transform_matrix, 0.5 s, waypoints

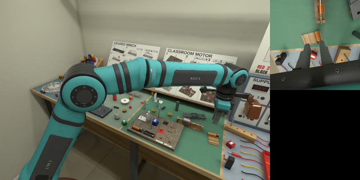R 481 -732 108, -1 1 -100, 99 -15 -1, 22. Camera -124 -495 558, 85 21 -49, 25 -97 1
matrix: 0.154 0.988 -0.007 0.481 0.988 -0.154 0.006 -0.732 0.005 -0.008 -1.000 0.108; gripper: 0.022

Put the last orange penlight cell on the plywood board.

matrix: 0.125 0.992 -0.004 0.485 0.992 -0.125 -0.001 -0.749 -0.001 -0.004 -1.000 0.020
